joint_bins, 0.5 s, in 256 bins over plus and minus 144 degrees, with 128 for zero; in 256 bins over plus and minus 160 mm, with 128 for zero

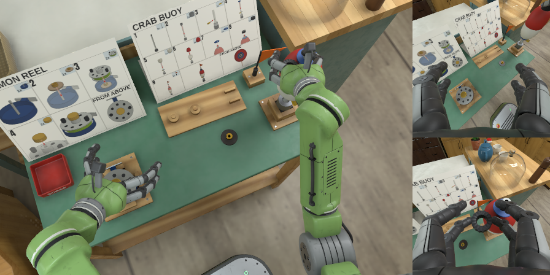R joints 20 -18 62 89 24 -97 125, 581 -400 396, 72 -35 -60, -45 -90 -1, 50, tips 18 -33 146, 18 33 147, -18 26 147, -18 -26 146. L joints 0 -27 75 85 71 -114 97, 537 59 407, 54 -55 -64, -71 -70 0, 124, tips 19 70 147, 18 -70 146, -18 -70 147, -18 70 147. Torso joints 830. Camera 281 -1 1157, 28 -16 -95, -48 -88 0

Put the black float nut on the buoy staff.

139 127 132 128 143 123 119 102 128 128 128 128 128 128 128 128 128 128 128 128 128 128 128 128 128 128 128 251 128 128 128 128 128 128 128 128 128 128 128 128 128
